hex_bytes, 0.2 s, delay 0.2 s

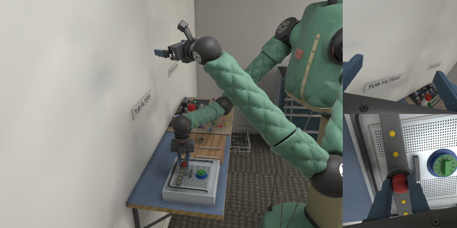R 10 765 1118, 1 100 0, 99 -1 -16, 24. L -14 186 1012, -53 7 84, 83 -13 54, 110. Camera 884, -3 41 91, 100 7 0

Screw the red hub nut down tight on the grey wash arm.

7FD7FC800808815816ADD800800800800800800000
